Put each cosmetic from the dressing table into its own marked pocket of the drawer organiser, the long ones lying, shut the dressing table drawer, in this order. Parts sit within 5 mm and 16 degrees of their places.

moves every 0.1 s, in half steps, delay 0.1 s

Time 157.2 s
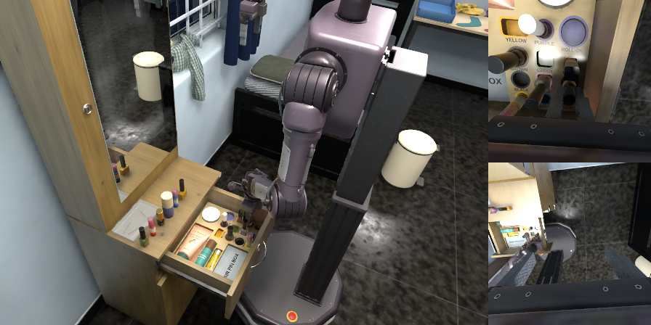C543 R520625546500600500544500590110e590545571 L530778468500600501543499590017e542668396

L501510498
L501508498
L501504498
hold
hold
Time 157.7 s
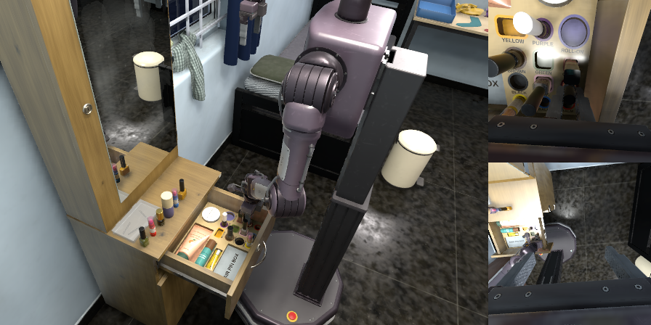C543 R520625546500600500544500590110e590545571 L530780467500600501543499590017e542668398

L501500498500500500511
hold
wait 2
L501498498
L500484500
L498462499
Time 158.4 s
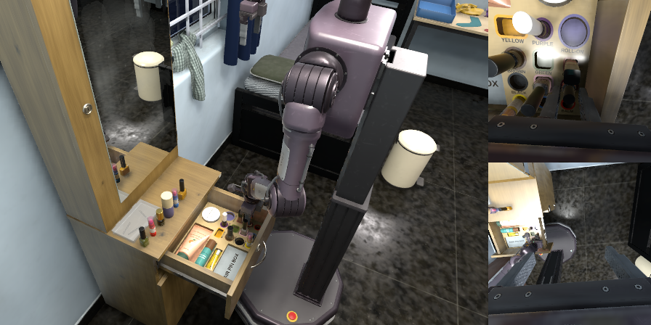C543 R520625546500600500544500590110e590545571 L530780468500600501543500590028e542668398

L480444499
L452436503
L434432506500498500500
L424434506500496500500
L422438505500496500500
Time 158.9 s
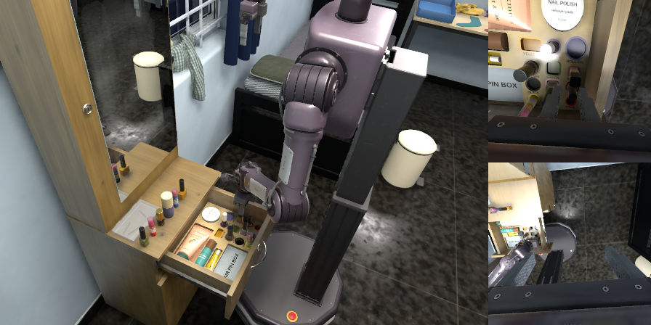C543 R520625545500600500544500590110e590545571 L521765468499600501543499590028e543666392

L422440505500496500500
L421440503498496499500
L422438502498496499500
L422434499500496500500
L424434496499496502500
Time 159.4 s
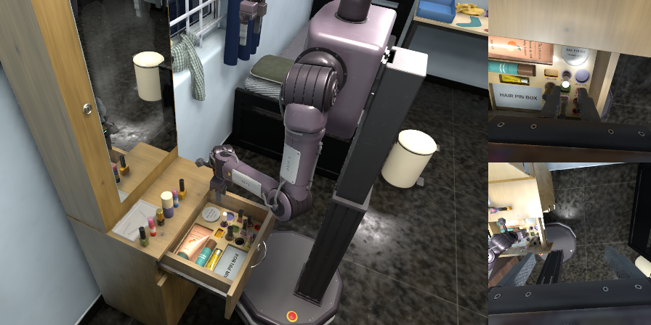C543 R520625545500600500544500590110e590545571 L499748470500600501539499592028e545668398

L423436495499496502500
L420436495500496500500
L419448502500496500500
L418466514
L428484517
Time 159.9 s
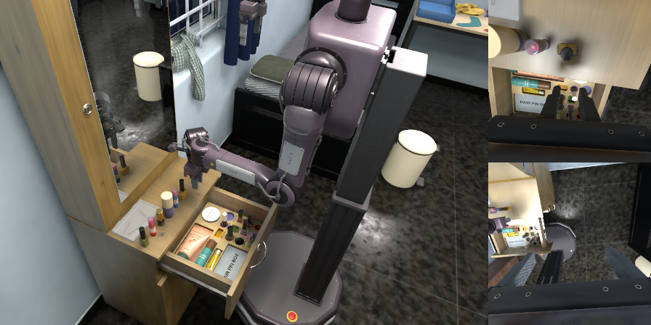C543 R520625546500600500544500590110e590545571 L476731469500600500536500593028e544669413

L448498515
L471504508500498500500
hold
L501498498
hold
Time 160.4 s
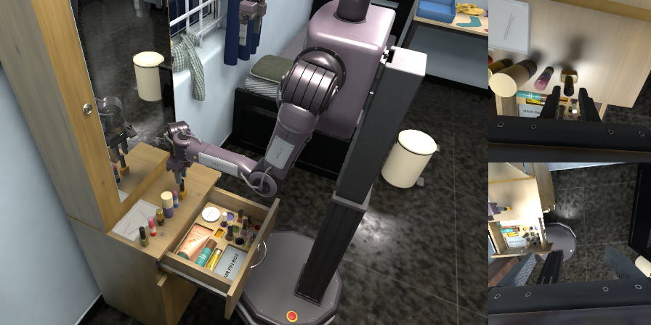C543 R520625546500600500544500590110e591545571 L464730472501600500535500594028e533668419

hold
L500508497
L500520497
L498526499
L498522499500502503500
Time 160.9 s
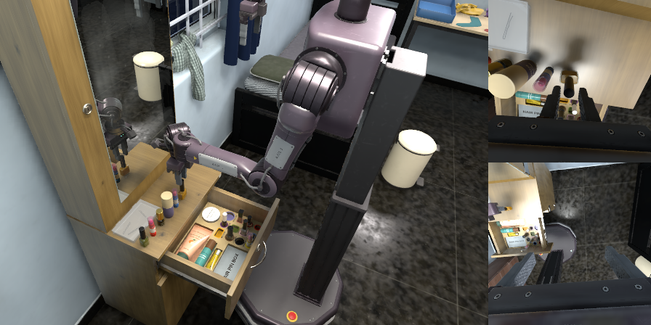C543 R520625546500600500544500590110e591545571 L464732472500600500535500594028e533668418

L500514497
L502506497500500500500
hold
hold
L501498498500500500486
